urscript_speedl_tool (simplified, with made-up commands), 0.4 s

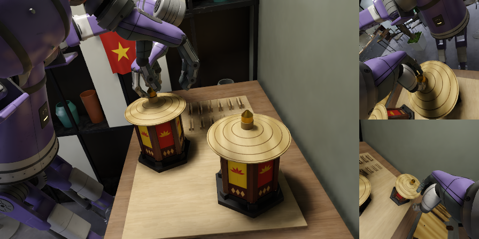R -47 190 427, 0 100 0, 98 0 18, 34, tips 15 22 124, 21 72 125, 4 71 125, -12 72 122. L -130 311 656, 2 100 0, 76 -1 65, 26, tips 15 -25 124, 24 -66 125, 7 -67 125, -10 -43 56. Base. Camera 564, -8 54 84, 99 15 0

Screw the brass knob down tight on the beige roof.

right: speedl(in_tool([0.000, 0.000, 0.000, 0.00, 0.00, 0.00]), a=5)
right: rq_move(163)
right: set_thumb([0.000, 0.000, 0.000])
right: set_index([0.000, 0.000, 0.000])
right: set_middle([0.000, 0.000, 0.000])
right: set_ring([0.000, 0.000, 0.000])
left: speedl(in_tool([-0.001, 0.000, 0.001, -0.03, 0.01, -1.87]), a=5)
left: rq_move(178)
left: set_thumb([0.000, 0.000, 0.000])
left: set_index([0.000, -0.006, 0.000])
left: set_middle([0.000, -0.003, 0.000])
left: set_ring([0.000, 0.005, 0.018])
set_base([0.000, 0.000, 0.000])
